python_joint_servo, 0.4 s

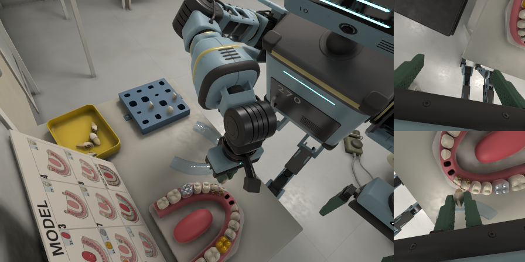R joints 143 6 -104 81 -65 84 -2, 512 18 126, -1 -1 -100, 95 -31 -1, 16. L joints 155 52 -100 106 -65 101 -126, 462 273 224, 0 0 -100, 0 -100 0, 110. Torso joints 355. Base. Camera 788 126 644, -48 -38 -79, -73 67 12
right.servo_j([2.502, 0.112, -1.816, 1.410, -1.140, 1.461, -0.038])
right.gripper.move(0.016)
left.servo_j([2.709, 0.916, -1.750, 1.843, -1.138, 1.764, -2.205])
left.gripper.move(0.110)
torso.move(0.355)
base.move(0.000, 0.000, 0.000)

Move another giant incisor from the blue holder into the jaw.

right.servo_j([2.475, -0.013, -1.810, 1.294, -1.141, 1.451, -0.011])
right.gripper.move(0.000)
left.servo_j([2.710, 0.915, -1.749, 1.843, -1.138, 1.764, -2.204])
